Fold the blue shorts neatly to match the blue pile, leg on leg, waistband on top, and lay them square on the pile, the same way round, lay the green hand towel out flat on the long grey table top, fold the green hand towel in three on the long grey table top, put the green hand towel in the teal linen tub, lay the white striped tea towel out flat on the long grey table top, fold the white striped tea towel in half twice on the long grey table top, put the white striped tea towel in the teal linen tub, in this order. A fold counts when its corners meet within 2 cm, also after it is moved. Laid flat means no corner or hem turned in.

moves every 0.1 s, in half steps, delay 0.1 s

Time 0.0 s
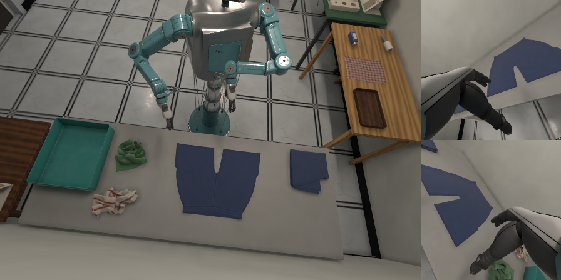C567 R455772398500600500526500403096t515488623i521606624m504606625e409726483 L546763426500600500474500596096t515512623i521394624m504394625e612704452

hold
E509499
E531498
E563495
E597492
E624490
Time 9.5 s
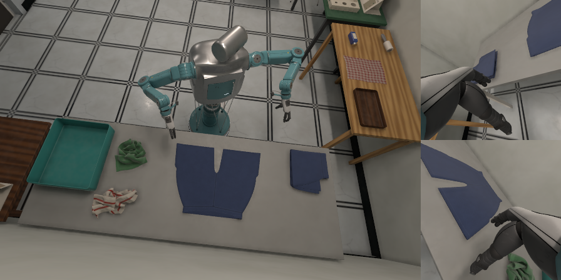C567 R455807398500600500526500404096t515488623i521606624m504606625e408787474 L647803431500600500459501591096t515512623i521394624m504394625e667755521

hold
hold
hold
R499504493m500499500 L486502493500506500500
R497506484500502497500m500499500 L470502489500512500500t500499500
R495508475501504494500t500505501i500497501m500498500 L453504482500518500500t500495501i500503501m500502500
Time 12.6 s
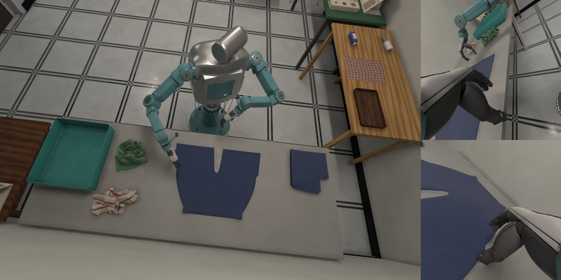C567 R465825351520598504530497405068t515508624i521593626m504588625e421789437 L551815419500600501585499553069t515493625i521409626m504410625e634788455

R526500465498492504500t500497500i500498499m500499500 L428512513501532502500i500504500
R525500464498492507500t500508499i500503500m500497499 L429512515500534500500t500495500m500502500
R525500464498494507500t500501500i500499500m500498500 L428512516498534501500t500486499i500509500m500505499
R523498465498494507500t500501500i500497500m500497500 L429512518498534501500t500497500i500505500m500504500
R520496465498494507500i500492499 L430514519500534500500t500499500i500501500m500501500
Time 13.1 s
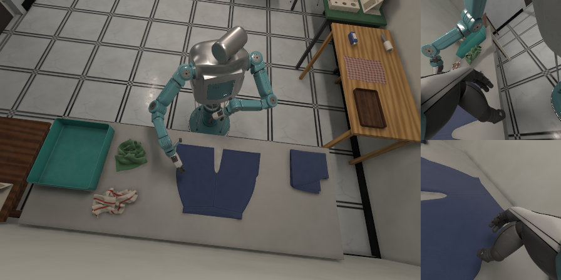C567 R472825340515599504537498407058t515514624i521589626m504583625e431791427 L529818423500600500598500522056t516487624i521416625m504415625e620788446

R519492463498494507500t500507500i500499500 L430512522500534500500i500502500m500502501
R519488463498494510500t501518498i500494500m500495499 L430512525501532502500t500498500m500501500
R517482465496492511500t500502500m500497500 L431512526501532502500t500493500i500506500m500502500e439488483
R516480469496494511500 L438512526498530501500t500499500i501502500m500503500e448468478
R513480471495494509500t500493501i501501500m500501501 L445510525498528501500t500495500i500504500m500503500e455458478
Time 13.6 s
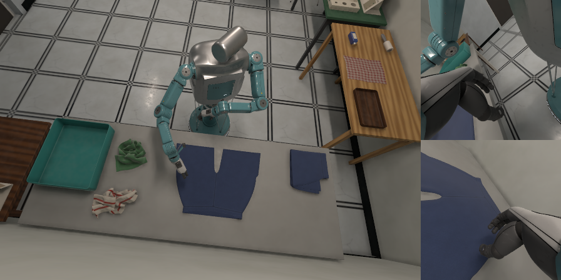C567 R477822331507600503543500410041t516523624i521581626m504578625e441787418 L511821429500600501600500491048t515483624i521421625m504419625e602788441

R509486477495496509500i501501500 L457508520500522500500t500502500i500501500m500503500e462464482
R509488482498498507500i500499500m500499500 L467506514500516500500e468472487
R505492491498498504500i500497500 L482504510i500499500e484484493
L493502504501504502500e496494498
Ri500498500 L500500500
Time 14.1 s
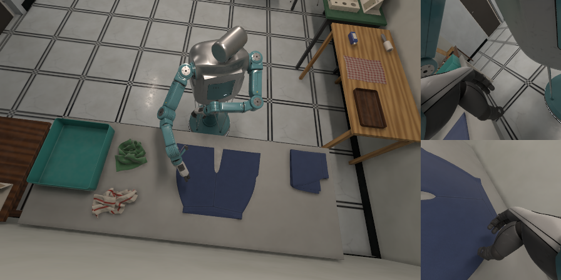C567 R479819325500600501546500411048t515516625i521579626m504578625e447784413 L501823434500600500596500474045t515483624i521423625m504422625e593779437

L500500500500500500500
hold
hold
E498500
E482502
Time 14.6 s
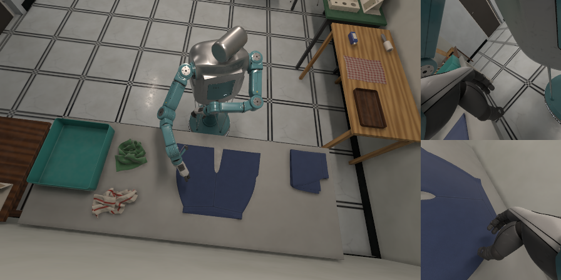C567 R479819325500600500546500411047t515516625i521577626m504578625e447784413 L500823434500600500596500473046t515483624i521423625m504422625e593779437

E454505
E420509
E390512
E372515
E368515
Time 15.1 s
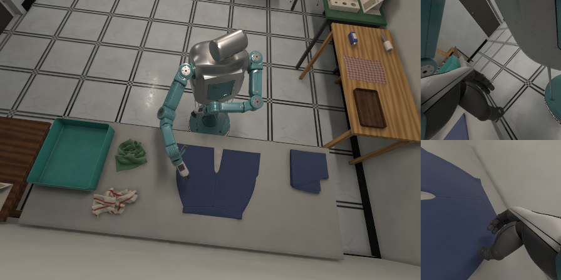C567 R479819325500600500546500411047t515516625i521577626m504578625e447784413 L500823434500600500596500473046t515483624i521423625m504422625e593779437

E381514
E408510
E444506
hold
hold
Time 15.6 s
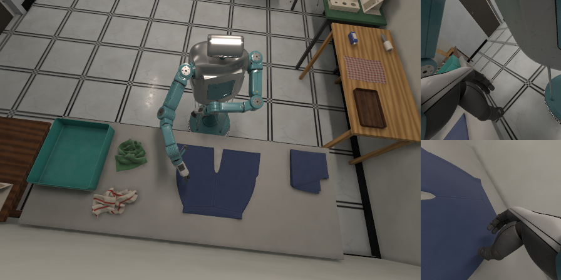C567 R479819325500600500546500411047t515516625i521577626m504578625e447784413 L500823434500600500596500473046t515483624i521423625m504422625e593779437

hold
hold
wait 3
B501494504
B502484510
L498500498 B503473518
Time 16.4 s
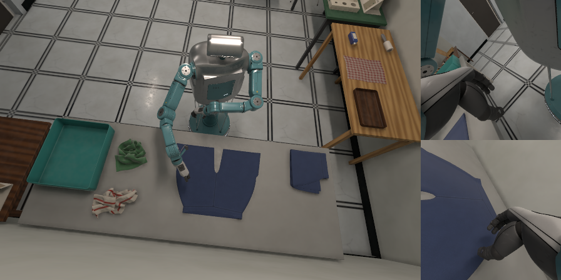C567 R479818325500600500547500412047t515516625i521577626m504578625e447784412 L500823434500600500596500474046t515483624i521423625m504422625e593779437

B504463524
B506454530
B507446535
B508440540
B509436542
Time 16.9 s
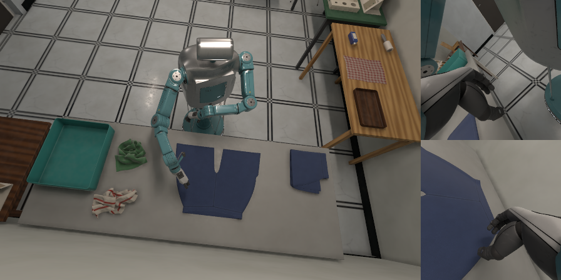C567 R478818314500600500554500416047t515516625i521577626m504578625e437784396 L490823424500600500598500482046t515483624i521423625m504422625e580779435

B509435543
B509435543
B509437542
R500500500 B509441540
B507446536
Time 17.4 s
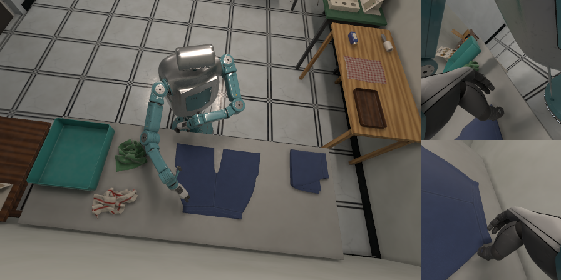C567 R478818291500600500568500426047t515516625i521577626m504578625e425784368 L471823402500600500600500499046t515483624i521423625m504422625e560779429

B506454531
B505463525
B503473518
B502483511
hold
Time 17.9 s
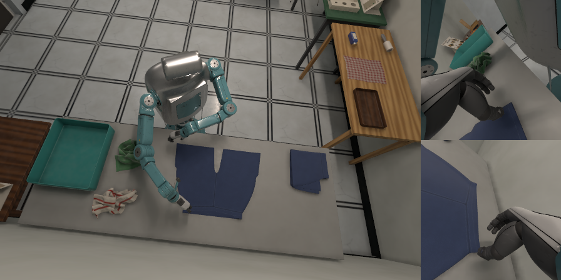C567 R481819278500600500575500434047t515516625i521577626m504578625e419784347 L462823387500600500600500509046t515483624i521423625m504422625e547779423

hold
hold
hold
hold
hold
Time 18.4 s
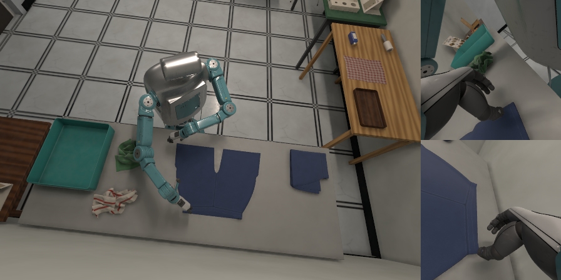C567 R481818276500600500576500435047t515516625i521577626m504578625e419784346 L461823385500600500599500511046t515483624i521423625m504422625e546779422

hold
R500510500500498500500 L500508500
R499520497500496500500 L501516498500502500500
R499530497500492500500 L501524496500504500500
R498536495500492500500 L501530496500506500500
R498544495500490500500 L501536496500506500500
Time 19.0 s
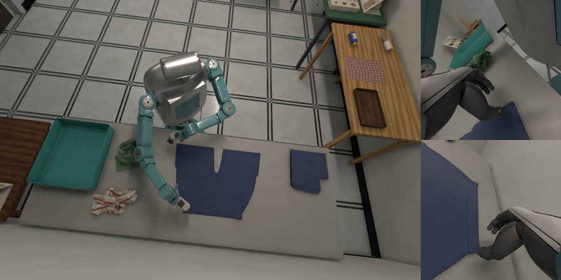C567 R481822276500600500578500437047t515516625i521577626m504578625e420785346 L461826385500600500600500509046t515483624i521423625m504422625e546780422

R498548495500488500500 L501538496500506500500
R498550495500488500500 L501538496500506500500
R498548495500490500500 L501538496498506499500
R498546495500490500500 L501536496498506499500
R500540496500490500500 L502532494500504500500
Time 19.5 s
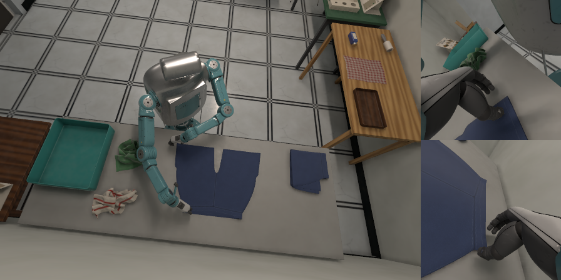C567 R480833274500600500583500444047t515516625i521577626m504578625e424787347 L462835384500600500600500504046t515483624i521423625m504422625e543786424

R498532495500492500500 L501526496500504500500
R499524497500494500500 L503520499
R499512497 L503512499
R500504500
R500500500
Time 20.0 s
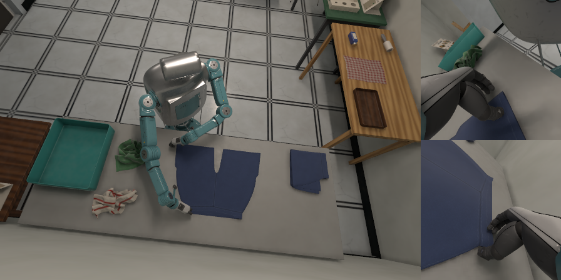C567 R480842273500600500587500451047t515516625i521577626m504578625e429786347 L462842383500600500600500501046t515483624i521423625m504422625e542789425

hold
R500500500
R500502500 L500502500
R500506500 L500504500
R500506500 L499506502
R500506500 L500506500
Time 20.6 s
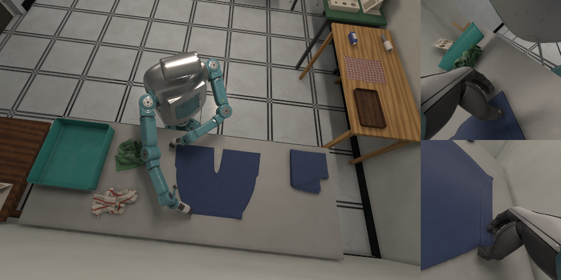C567 R480843274500600500587500450047t515516625i521577626m504578625e429786347 L462843383500600500600500501046t515483624i521423625m504422625e542789425

R500506500 L500506500
R500506500 L500504500
R500506500 L500504500
R500506500 L500506500
R500506500 L500506500
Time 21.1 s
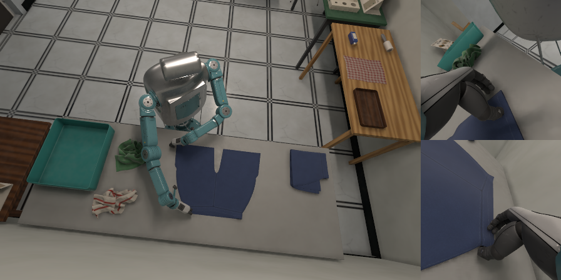C567 R480844274500600500587500450047t515516625i521577626m504578625e430786347 L462844383500600500600500501046t515483624i521423625m504422625e541790425

R500506500 L500506500
R500508500 L500506500
L498506499
hold
Ri500501500
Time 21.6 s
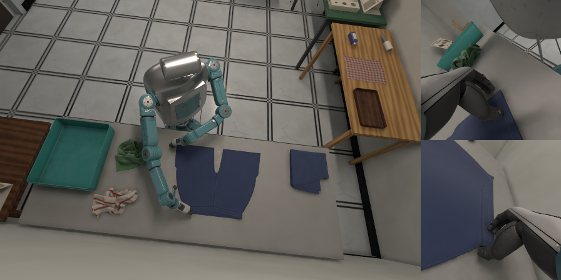C567 R480845273501600500587499450046t515516625i521577625m504577625e430786347 L462845383500600500600500501047t515484624i521423625m504422625e541790425

hold
R499508502 Lt500500501
hold
Ri500502500m499500501
Lt500499500
hold
R498508499t500501500i500501500 L503506499
R498510499500500500500i500500501m500499500 L503506499501500498500t500495500i500503500m500501500
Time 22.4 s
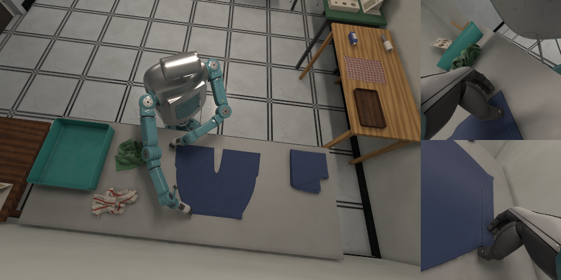C567 R480845273501600500587499450045t515516625i521577625m504577625e430786348 L462845383501600500600499501046t515484625i521423625m504422625e541790425

R500510500497500497500t500503500i500498501m500498500 L503506499500500496500t500498500i500502500m500502500
R500510500498500495500t500505499i500498500 L503506499500500494500t500496500i500503500
R500510500498500495500t500512498i500494499m500496499 L504506500500502494500t501489498i500507499m500504499
R501510498t501520496i500489498m501493499 Lt501482496i500512498m500506499
R501508498t501522495i500487497m501492498 L506506500t501484497i500512498m500506499
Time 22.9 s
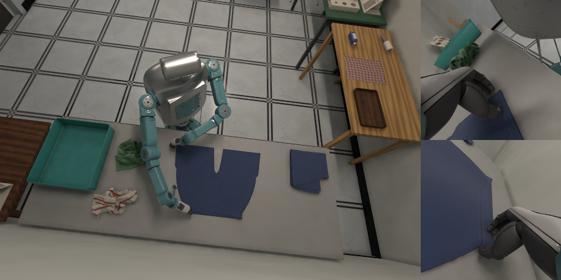C567 R481845273505600497587495451035t515522624i521572625m504573625e428788348 L462845383504600500600496500035t516476624i521427625m504426625e540789424

R503506499t501516496i500489497m500493499 L506504500t501488497i500509498m500506499
Rt500505499i500494499 L506504500t499510502i500495501m500500501
R501506498t500497502i500498501m500499501 L504504500t499508502i500496501
Rt499495502i500500501 L504504500t499504502i500499501m500499501
R503506499t499494502i500502501m500502501 L504506500t500496500i500502501m500500501
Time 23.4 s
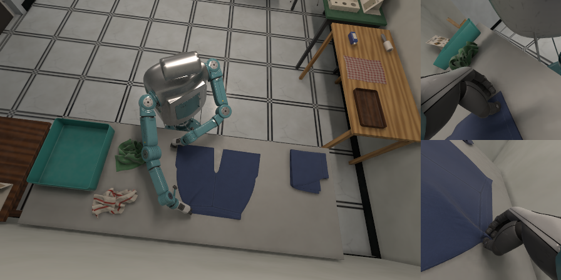C567 R482846273505600497587494451011t516537621i521562624m504564624e429788348 L463845383505600499600495500024t516471623i521434624m504431624e541789424

R503508499t499492502i500504501 L504506500t500494499i500504500m500502500
R503510499t499491502i500505501m500503501 Lt499505501i500498501m500502501
R501510498t499492502i500503501m500501501 L507506498t499506502i500498501
R501510498t500492502i500502501m500501501 L507506498t500502501i500499500m500499500
R501510498t500495502i500502501m500501501 L507506498t501495499i500502500m500501500
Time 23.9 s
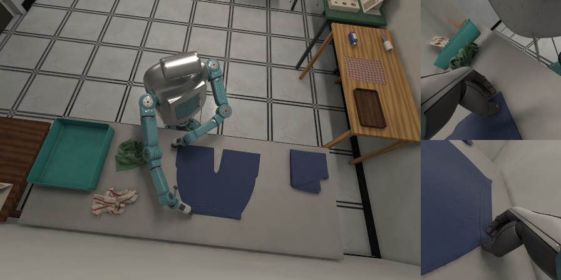C567 R482845272505600497587494451019t515532623i521566625m504567625e431787348 L464845383504600499600496500023t515471624i521435625m504432625e541789425

Rt500501500i500499500m500499500 Lt500501500i500500501m500502500
Rt500505499i500497499 Lt500503501
Lt500505501i501499501m500501500
Rt500502500i500499500
Rt500499501 Li501498500
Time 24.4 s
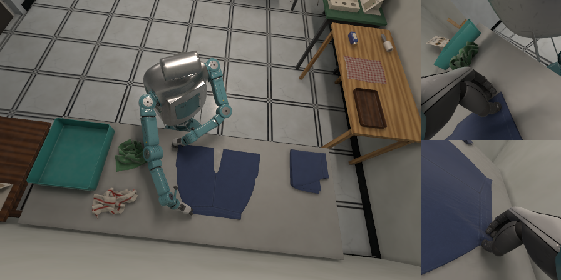C567 R483845272505600497587494451016t516534623i521564624m504565625e432786348 L464845383504600499600496500023t515472624i521435626m504434625e542789425

Rt500498501i500501500m500501500 Lt500503500i500496500m500498500
L506508500t500504500i500494500m500497500
R497508501t500497501 L509506499i500495500m500498500
Ri500501501 L509506499t500507500i500491500m500495500
L509506499t500505500i500494500m500497500
L509506499500500500500t500508500i500491500m500494500
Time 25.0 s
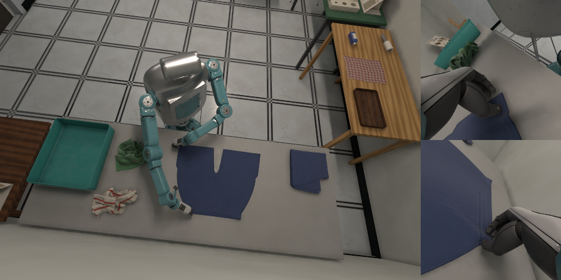C567 R483845272505600497587494451017t516534623i521565625m504566625e432786348 L466845383504600499600496500032t515477624i521430625m504431625e542789425

Rt499497501 L507506498501500503500i500492501
L505506498500498504500i500493501m500496500
L503506499500498506500m500497501
R497510501 L503506499500500504500t501501500m500499501
Lt501499500i500499500m500502500
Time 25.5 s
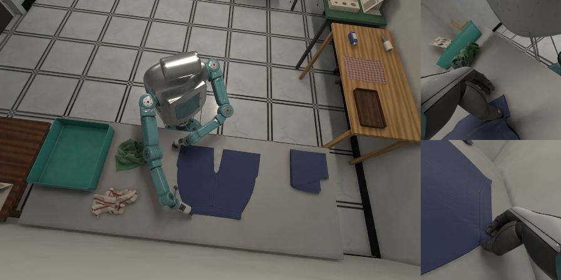C567 R483845272505600497587494451018t516533623i521565625m504566625e432786348 L467845383501600500600499501045t515484624i521422625m504424625e544790426

Lt501496500i500504500m500503500
L503504499t500495501i500505500m500504500
R497508501 L503504499t500495500i500505500m500503500
L503506499i500505500m500504500
Rt500497501 L503506499t500495500i500505500
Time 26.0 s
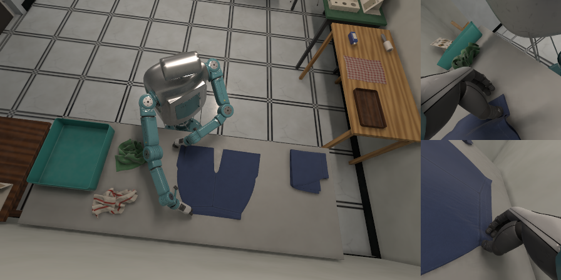C567 R483845272505600497587494451018t515533623i521565625m504566625e432786348 L467845383501600500600499500039t515481625i521425625m504428626e544790426

L503504499t501494499i500504499m500502499
R497510501 L503504499t500499500i500502500m500502500
L503504499t500496500i500504500m500503500
Rm500499501 L503504499
R500508500i500498500 L503504499t500497500i500504500m500503500
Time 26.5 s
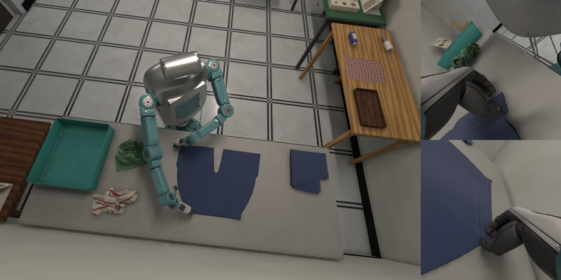C567 R483845272505600497587494451018t516533624i521565625m504566625e432786348 L468845383501600500600499500031t515477624i521430625m504431625e545790427

Rt500499500m500501500 L503504499t500499500i500501500m500501500
R500510500t500506499i500495499m500498499 L503504499t501491498i500505499m500503499
R500510500t501513496i500491497m500496498 L503504499t500500501i500501500m500502500
Rt502519494i499487496m500494498 L503504499t500497500i500503500m500503500
R502506501t502520492i499486495m500494498 L503504499t500499501
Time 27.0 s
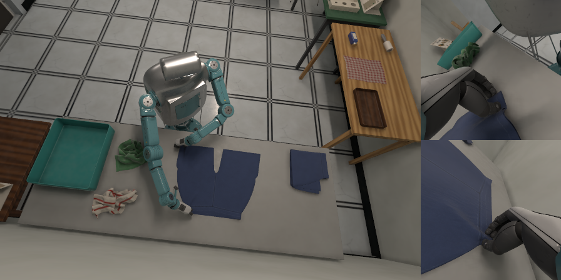C567 R483845272505600497587494451011t516537623i521561625m504564624e433785347 L469845383501600500600499500019t515471623i521437625m504436625e545790427

R500506500t502518492i499486495m500495498 L504504500t501495499i500504499m500502499
R501508498m500495499 L504506500t502483495i499511497m500506498
Rt503519491i500485494m500495498 Lt503473489i499518493m500510496
Ri500484494m500494499 L503504499t503475489i499516493m500510496
R500508500t503521490i499483493m500494498 Lt503481491i499514494m500507497
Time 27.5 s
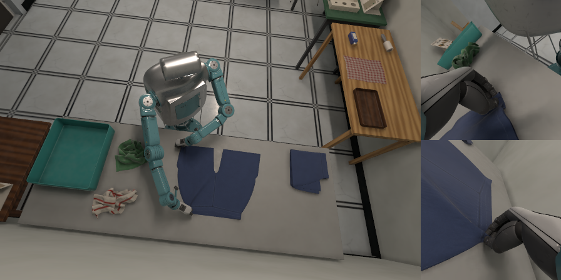C567 R483845272505600497587494451002t516542621i521558624m504559623e434784347 L469846383500600500600500500000t516458621i521444623m504442623e546790427

R502508501t502522490i498482493m500493498 L504504500t503481491m500506498
R502508501 Lt503480491i500515494m501507498
Rt503521490i499483493 L503506499i500516494
Rt503522490 Lt503480491
R500508500 Lt502479490i499517493m500508497
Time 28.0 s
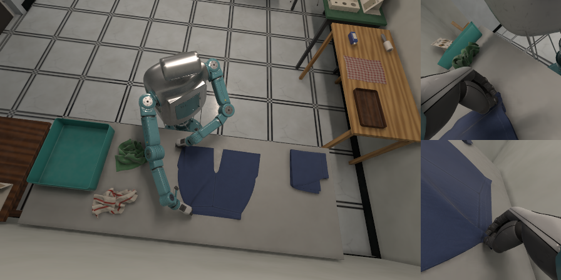C567 R484845271505600497587494451001t516542622i520558625m504558624e435784347 L470846383500600500600500500000t516458621i521444624m505444623e546791427

R501506498t503523489i500482492m501493497 Li500518493
Rt503524488i500481492 L503506499t503478490
R503508499t503525488 Lt502477489i496518492m500508496
L500504500i493514493m501509496
Rm500492497 L500504500i493512494m501510496
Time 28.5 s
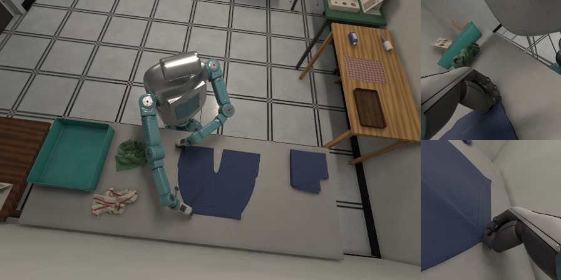C567 R484845271505600497587494451001t517542622i524557625m505558624e436783347 L470846383500600500600500500000t515455621i526449623m504445624e546791427

Ri495482492 Li496515493
Rt502526487 Lt507479490i501518492
Ri496481492
hold
R497508501m500492496
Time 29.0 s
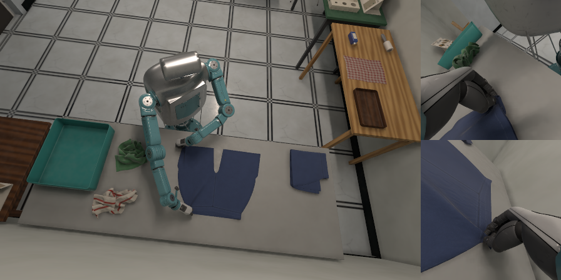C567 R484845271505600497587494451001t517542623i525556625m504558624e437782347 L470845383500600500600500501000t512456621i519446624m504444625e546790427

Rt501527487m500491496
Lt507478489
hold
R497504501 L502500501
R499500502m501490495 L503490499
R499494502501502503500 L503476499
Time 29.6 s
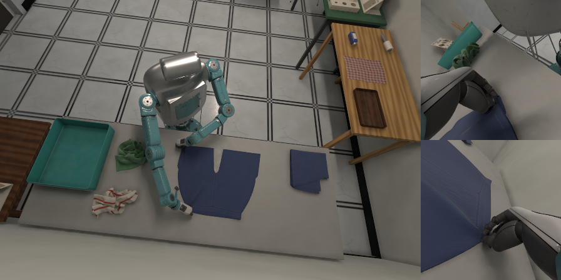C567 R484845271505600497587494451000t517542623i528555625m503559625e436783347 L470845383500600500600500500000t512456621i520446624m504444625e546790427

R501488503 L503464499
R501482503502502501500 L504456500
R501480503502504501500t502527486 L507452498
R503482503501504503500 L510452497
R503484503 L509454499
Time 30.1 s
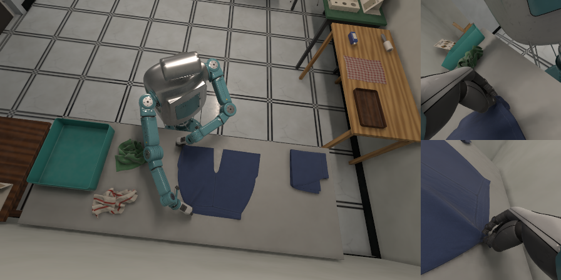C567 R484842272504600498586496449000t517542623i528554624m504559625e433785347 L471836382500600500600500501000t512456621i520446624m504444625e548786426

R502484501499502502500 L511452498
R502484501502502501500 L513452499e517462494
R504486501502502501500 L516454497e522450493
R504486500501502503500 L518456498e518456496
R503488499501502503500 L520456499e517470500
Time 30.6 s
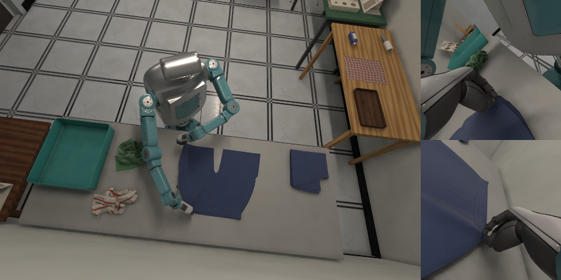C567 R485838272502600499585498447000t517542623i528554624m504559625e431785347 L474823382500600500600500501000t512456621i520446624m504444625e553777425

R504488501501502503500 L522456498m501511495e516476502
R502490501501502503500 L523458496
R502488501 L523458496i500518491
R502488501502502501500 L525458496
R504488501 L527460497
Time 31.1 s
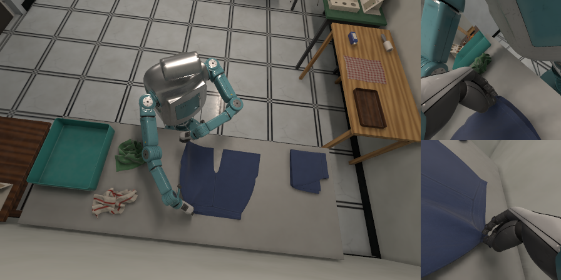C567 R486834272500600500584500445000t517542623i528554624m504559625e431783346 L480812381500600500600500501000t512456621i520447624m505444625e557771425

R506488500500502500500 L529460496
R504488500500502500500 L531462497
R504488501 L533464497
R504488501500502500500 L534466495
R504490501 L534466495
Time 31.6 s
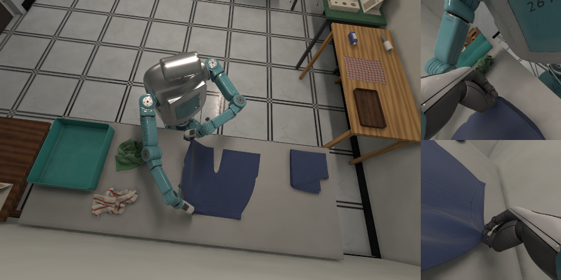C567 R487831272500600501583501444000t517542623i528554624m504559625e431782346 L488802380500600500600500500000t513456621i521447624m505444625e561766427

R504490500500502500500 L536468496
R504490500500502500500 L534470495
R506492500500502500500 L534476495
R504494501500502500500 L527480497
R504494501 L520486499e509486505
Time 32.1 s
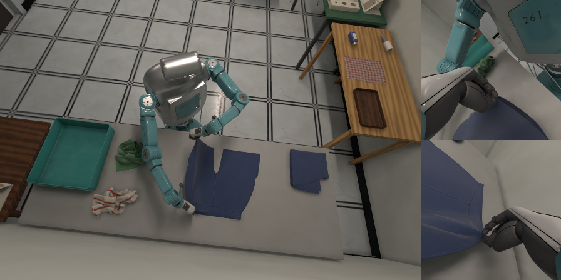C567 R488829272500600500582501442000t517542623i528554624m504559625e432782346 L497794379500600500600500500000t513456621i521447624m505444625e564762429

L511492498
hold
L500500500
hold
hold
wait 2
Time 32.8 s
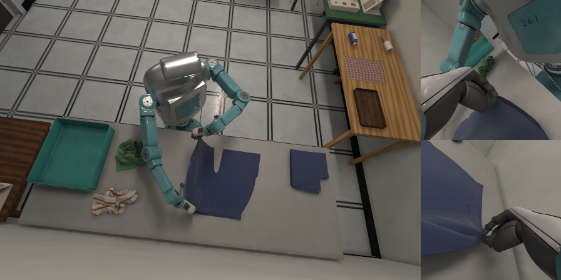C567 R489828273500600500581501442000t517542623i528554624m504559625e431782346 L500792378500600500600500500000t513456621i521447624m505444625e565760429

B500501500
B504505500
B511512500
B519521500
B527530500
B534537500
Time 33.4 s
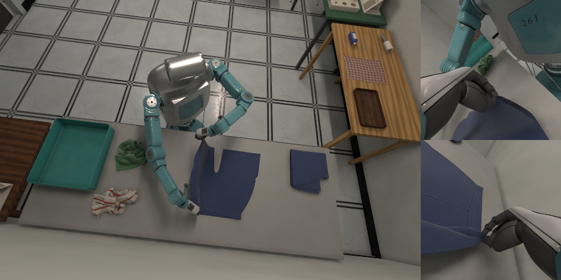C567 R497828272500600500581500442000t517542623i528554624m504559625e438782345 L508792378501600500600499500000t513456621i521447624m505444625e572760429

B539542501
B542545501
B544547500
B543547500
B541545500
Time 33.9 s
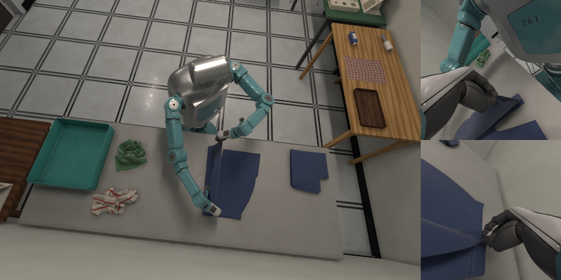C567 R530828269500600500581501442000t517542623i528554624m504559625e469782342 L541792374500600500600500501000t513456621i521447624m505444625e603760426

B538541500
B533536500
B526528501
B518520501
B510511500
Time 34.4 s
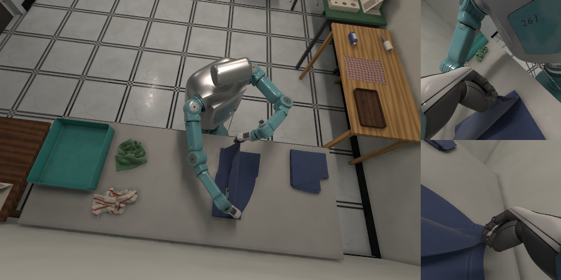C567 R557828266499600500582501442000t517542623i528554624m504558625e498782339 L568792372500600500600500501000t513456621i521447624m505444625e632760423

hold
hold
hold
hold
hold
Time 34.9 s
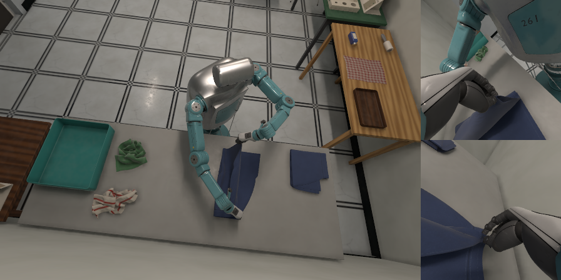C567 R558828266500600500582500442000t517542623i528554624m504558625e501782339 L569792372500600500600500501000t513456621i521447624m505444625e635760423

hold
hold
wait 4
R497500501 L497500501
R494500500 L493500502 B502502500
R489500500 L489500500 B503503500
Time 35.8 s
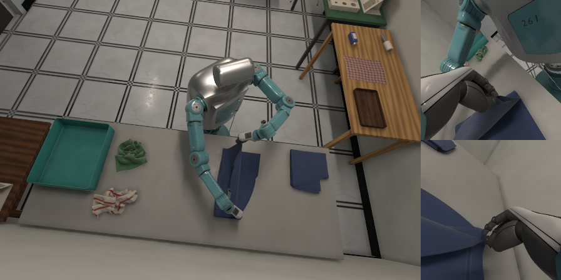C567 R558828266500600500582500442000t517542623i528554624m504558625e501782339 L569792372500600500600500501000t513456621i521447624m505444625e635760423

R489500500 L489500500 B504504500
R485500501 L487500501 B505505500
R482498502 L482500504 B506506500
R480500503 L480500503 B507507500
R478500502 L478500502 B507508501
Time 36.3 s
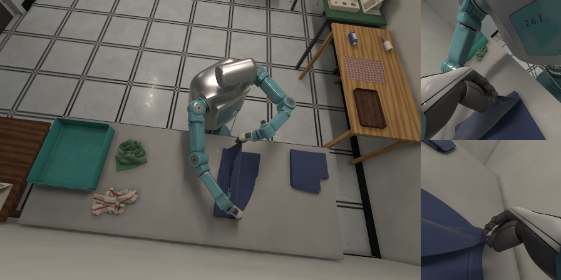C567 R559828266500600500582500442000t517542623i528554624m504558625e501783339 L569792372500600500600500501000t513456621i521447624m505444625e637760421

R473500503 L476498502 B508509501
R473500505 L473498503 B509509500
R471502504 L471500504 B510510500
R470500501 L469500503 B510511500
R469500503 L469500503 B511511500
